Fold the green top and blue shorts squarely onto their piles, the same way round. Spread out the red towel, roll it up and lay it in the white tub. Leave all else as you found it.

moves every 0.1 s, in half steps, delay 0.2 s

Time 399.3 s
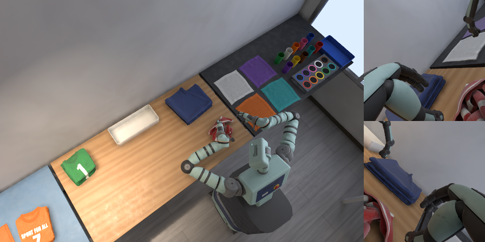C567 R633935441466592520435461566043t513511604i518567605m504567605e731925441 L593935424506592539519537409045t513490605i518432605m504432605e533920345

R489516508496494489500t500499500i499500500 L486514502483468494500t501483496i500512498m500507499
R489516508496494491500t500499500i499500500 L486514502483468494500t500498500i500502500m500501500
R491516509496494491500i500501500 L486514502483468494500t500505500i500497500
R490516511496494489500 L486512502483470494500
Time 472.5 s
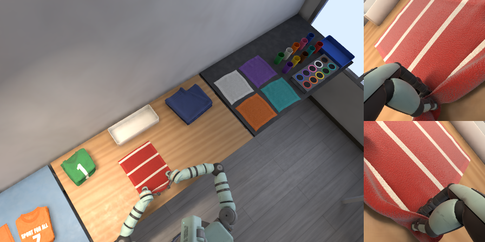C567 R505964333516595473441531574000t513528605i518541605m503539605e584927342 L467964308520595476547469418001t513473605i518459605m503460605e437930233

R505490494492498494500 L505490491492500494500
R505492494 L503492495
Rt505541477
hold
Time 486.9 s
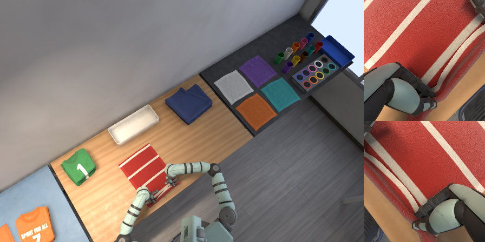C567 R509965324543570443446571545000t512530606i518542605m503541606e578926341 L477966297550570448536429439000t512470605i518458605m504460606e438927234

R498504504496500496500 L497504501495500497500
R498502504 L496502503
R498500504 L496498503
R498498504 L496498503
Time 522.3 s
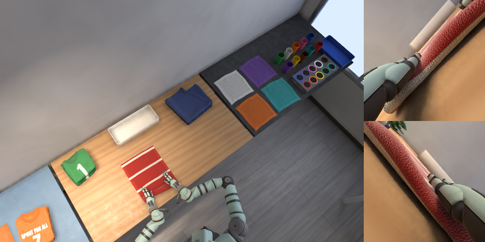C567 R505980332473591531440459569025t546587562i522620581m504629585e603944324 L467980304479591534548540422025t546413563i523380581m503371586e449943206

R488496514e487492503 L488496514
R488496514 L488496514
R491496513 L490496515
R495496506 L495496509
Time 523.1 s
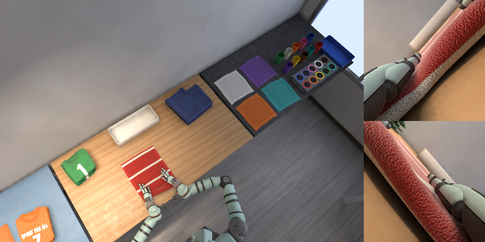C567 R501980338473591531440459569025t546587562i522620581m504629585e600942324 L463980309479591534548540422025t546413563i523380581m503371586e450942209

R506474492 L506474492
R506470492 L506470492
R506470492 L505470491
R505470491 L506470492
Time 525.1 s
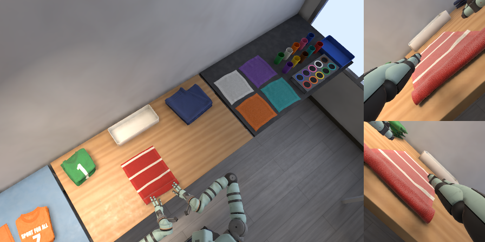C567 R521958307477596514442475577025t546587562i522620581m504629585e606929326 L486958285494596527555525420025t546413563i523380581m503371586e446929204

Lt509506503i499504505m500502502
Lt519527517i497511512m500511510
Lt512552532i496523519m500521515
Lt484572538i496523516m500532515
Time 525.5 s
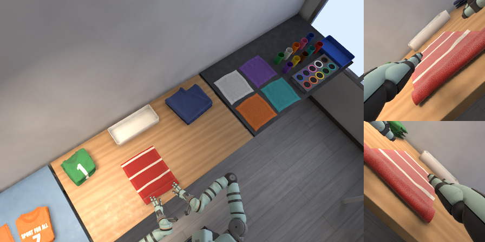C567 R521958307477596514442475577025t546587562i522620581m504629585e605929326 L486958285494596526555525420027t551416565i522382584m503372587e446928204

Lt451574526i498519511m500528510
Lt454550511i499512505m500518504
Lt470528500
Lt488511497
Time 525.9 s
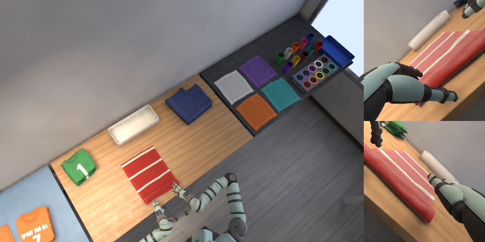C567 R521958307477596514442475577025t546587562i522620581m504629585e605929326 L486958285494596526555525420074t534493606i518406602m503406604e446929204

Lt494505499i500501501
Rt504498501i500499502m500499500 Lt498502499
Rt517482511i498491510m500493506 Lt499501500
Rt517457527i497481517m500481514
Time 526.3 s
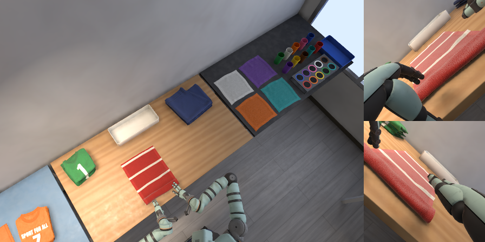C567 R521958307477596514442475577025t547587563i522620581m504629586e605929326 L486958285494596526555525420081t513510603i518410604m503410605e446929204

Rt497434538i496475519m500472516
Rt460423532i497482512m500471512
Rt454443518i498486507m500479506
Rt463465503
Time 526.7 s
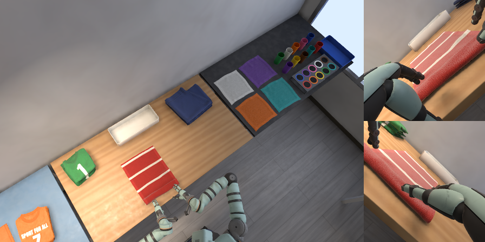C567 R521958307477596514442475577052t560539594i519600599m504606601e605929326 L486958285494596526555525420081t513511603i518411604m503410605e446928204

Rt481483497i500495502
hold
B502500500
B511500500
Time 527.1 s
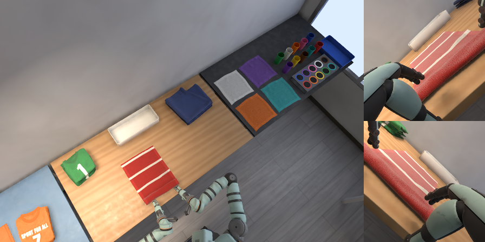C567 R521958307477596514442475577081t515492604i518590604m504590605e605929326 L486958285494596526555525420081t513511603i518411604m503410605e446928204

R500498500 B524500500
L497502505 B535500501
B539500501
B534500500
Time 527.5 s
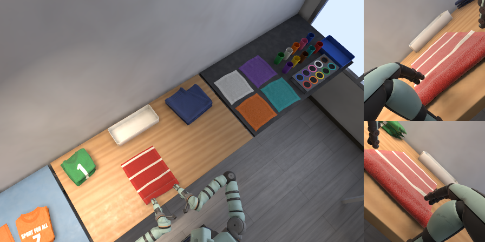C567 R517958312477596514442475577081t513489603i518589604m504590605e602929330 L482958290494596527554526420081t513511603i518411604m503410605e443929208

B522500500
hold
hold
hold
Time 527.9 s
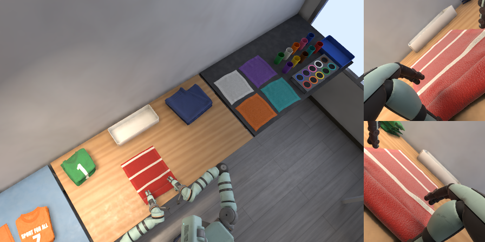C567 R508959324477596514441475577081t513490603i518589604m504590605e594929342 L473959302495596526555525420081t513511603i518411604m503410605e434928220

hold
hold
hold
hold
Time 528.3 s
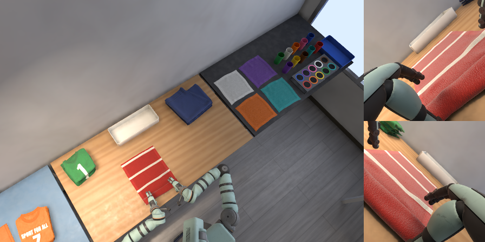C567 R509958322477596514442475577081t513490603i518589604m504590605e594929342 L474958300494596526555525420081t513511603i518411604m503410605e434928219

hold
hold
hold
hold
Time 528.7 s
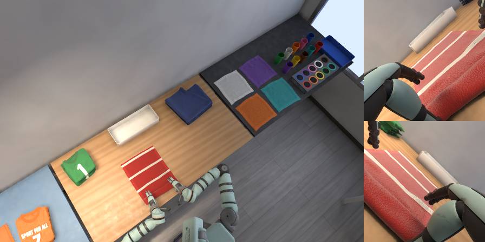C567 R509958322477596514442475577081t513489603i518589604m504590605e594929342 L474958300494596527555525420081t513511603i518411604m503410605e434928220

hold
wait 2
R501498498t500508501i500494501m499496500 Lt500498501i500502501m500504501
R501500498t500513501i500488501m499490500 L501500498t500492501i500508501m500509500
R501500498t500516501i500485501m500487501 L502502496t500489501i500512501m500512500
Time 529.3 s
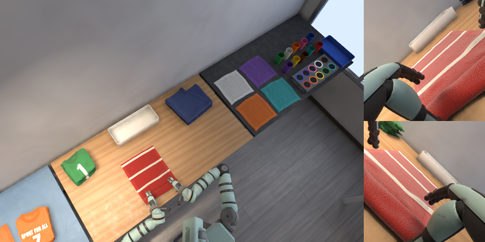C567 R509958322477596514442475577081t513490603i518589604m504590605e594929342 L474958300494596526555525420081t513511603i518411604m503410605e434928220

R501500498t499514500i500488500m500487500 Lt500488500i500512500m500512500
R501500498t499513500i500488500m500488500 L504500497t500488500i500510500m500512500
R501500498t500513500i500489500m500488500 Lt500488500i500511500m500512500
R501500498t500508500i500488500m500488500 L501500498t500486500i500511500m500512500
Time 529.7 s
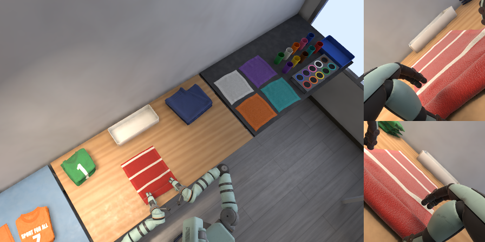C567 R509959322477596514442475577054t513507604i518572605m503576605e594930342 L474959300494596526555525420061t513498604i518425605m503424605e434929219

R503500499i500495500m500488500 L501500498t500487500i500511500m500512500
R503500499t500503500i500495500m500495500 L502500496t500497500i500502500m500501500
R501500498t500503500m500496500 L504500497498500499500t501486497i500510498m500505499
R501502498498498499500t500503500m500498500 L504500497t500498500i500504500m500503500
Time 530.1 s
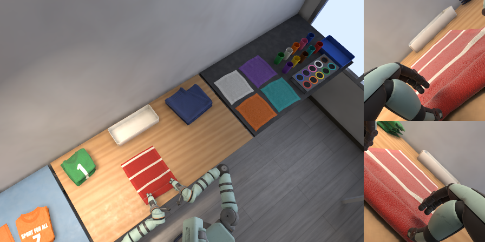C567 R509960322477596514442475577033t513517604i518561605m503563605e594930342 L474960300494596527555525420036t513485605i518436606m503437605e434929219

Rt500503500i500497500 L502500496i500502500m500501500
R501500498t501510498i500492498m500496499 L501502498t501489497i500508498m500505499
Rt500502500i500498500m500499500 Lt500501500i500500501m500501500
R501500498t500499500i500502500 L502500496t500493498i500505499m500503499
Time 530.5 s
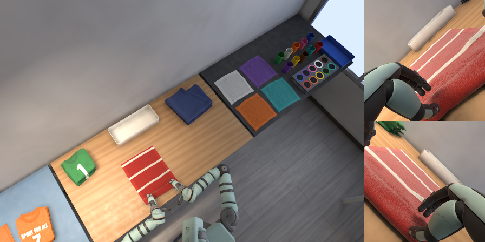C567 R509961322477597513441476577025t513520604i518557605m503559605e594931342 L474960300495596526555524420026t513479604i518442605m503440605e434930219

R501500498 L502500496t499506502i500496501m500499501
R501500498 L504500497
R501500498m500501500 L504500497
R501502498 L501502498
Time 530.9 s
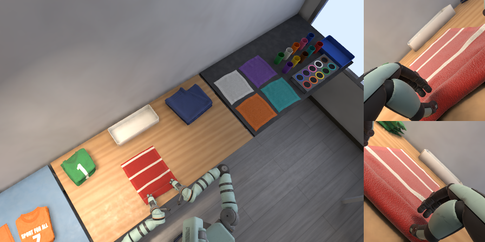C567 R509961322477597513441476577023t513522604i518557605m503557605e594931342 L474961300495596526555524420018t513474603i518446605m503443605e434930219

L501502498t500501500
R501500498
R501502498 L504500497
R502506496 L504504497
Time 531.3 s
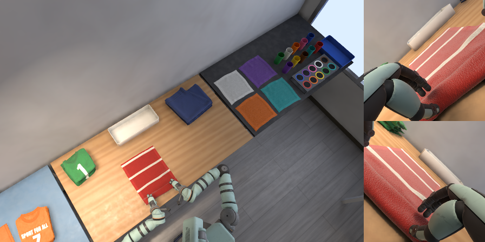C567 R509962323477597513441476577025t513521604i518558605m503558605e594932342 L474962299495597526555524420025t513479605i518442605m503442606e434931219

R501508498 L501508498
R501508498 L501510498
R503510499 L501510498
R503510499 L503510499
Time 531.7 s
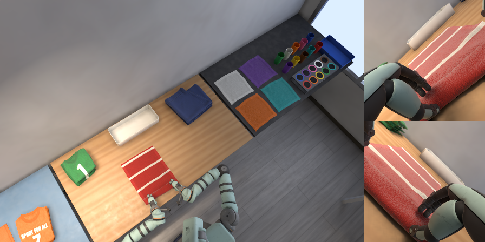C567 R509964322477597513441476577025t513521604i518558605m503558605e594933341 L475964299495596526555524420025t512479605i518442605m503442606e434932219

R501510498 L503510499
R501510498 L501510498
R501510498 L501510498
hold
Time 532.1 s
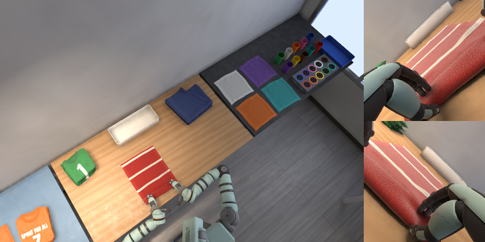C567 R509967323477597513441476577024t513521604i518558605m503558605e595935341 L475967299495596526555524420025t512479605i518442605m503442606e434935219

R501504498498500499500t500499501i500501500
Rm500501501
hold
R500502500500500500500t500503500i500498500m500499501 Lt500497500i500503500m500504500
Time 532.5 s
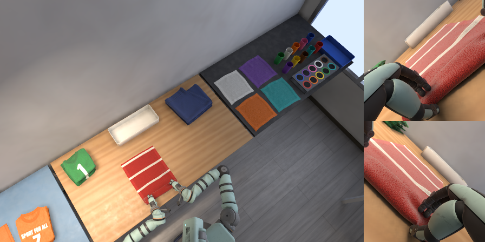C567 R509968322477597513441476577025t513521604i518558605m503558604e595936341 L475968299495596526555525420025t512479605i518442605m503441606e434935219

R498502499504500502500t500506500i500496501m500496501 L497500501504498502500t500494500i500505500m500506500
R497504501508500506500t500506500 L496500503507496504500i500506500
R496504503509502509500t500506500i500495500m500496501 L499500502510498507500t500495500i500506500m500506500
R496504503511502510500t500506499i500493499m500496500 L499502502513498509500t500495500i500506500m500506500
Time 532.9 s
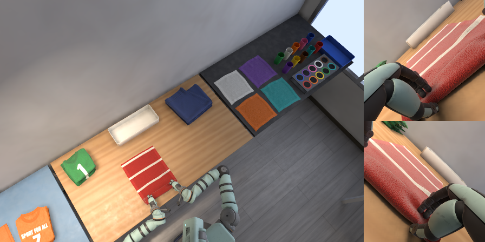C567 R509968323476596515441473576019t513524605i518556606m503555605e595936341 L474968300493596528555527421019t513476605i518445606m503445606e435936218

R497506501514502512500t500507499i500493499m500495500 L498502504515498510500t500495500i500507500m500506500
R497506501516502513500i500494500m500495500 L498500504519498512500t500494499i500507499m500507499
R496504503520502514500t499505500i500495500m500495500 L498502504522498514500t500493499i500508499m500508499
R496504503520502517500t499500500i500494500m500494500 L499504502522498514500t499493499i500508499m500508499
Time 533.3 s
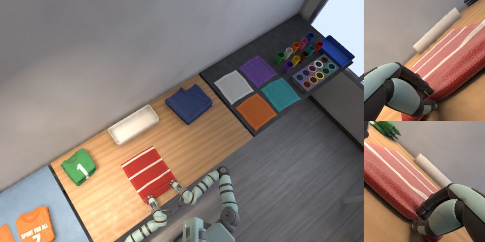C567 R508968324467591526446459573009t514529605i518550606m503551606e595941340 L474968301485591539554541426009t513472605i518452606m503450606e435940218

R499504502512502511500i500492499m500493499 L500502500513498509500t499499500m500507499e503512499
Ri500492498m500498498 Lt499497499i499504499m500503499
Ri500491497 Lt499488497i498509497m501506497
Rt499505499i499494498m500495498 Lt500481494i498513495m501508496
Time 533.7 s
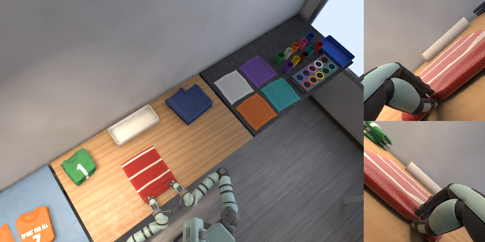C567 R508968324460585535450448570006t514529605i518546607m503548607e596945339 L473968301478585548551552432005t514472606i519455606m503453607e436943217

Rt500512496i498491496m500492497 Lt501476491i498516493m501510495
Rt501519493i498486494m501490497
Rt501520492i498485493m501491496
hold
Ri494488494
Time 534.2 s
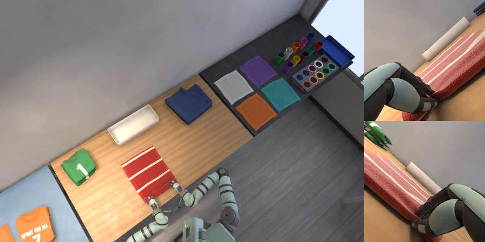C567 R507968324460585535450448570003t514530604i519545606m503547606e595945339 L473968301478585548552552432003t515471605i520456606m504454606e436943217

Ri493489495 Lt500477491m500510496
R499500502496500496500e496488503 L499498502495500497500
R498494504489500490500i500486494e496476507 L498492504488502492500i496516493m500510495
R497488505484498487500 L497488505483502489500t500476491
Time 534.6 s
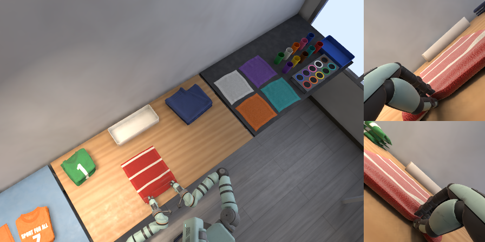C567 R507968324460585535450448570002t511531604i516544605m504546605e595945339 L473968301478585548552552432003t515471605i520456606m504454606e436943217

R496486504482498487500 L498486504481502488500
R497484505483498485500 L498482504482502487500i497517493
R497480505483498485500t504516494i502487495m500494498 L498480504482502487500t501479492i498515493m501508496
R496482504480498486500t504510497i503491497m500496499 L498482504479504487500t500485495i498511496m501506498
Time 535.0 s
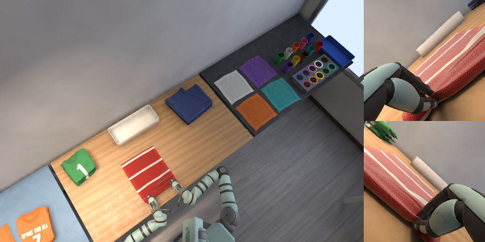C567 R507967325468591525446460574001t510531604i514544605m504545605e595940340 L473967302485591538554540426002t514470606i518455606m502456606e435939219

R496486504479498485500t504509498i503492498m500497499 L496486507478504486500t499486496
R494488508480496483500 L495488509478502486500
R493490510481496484500 L494490508479502487500
R494490508481498484500t501511497i499492497m500497499 L494490508480502486500t500484495
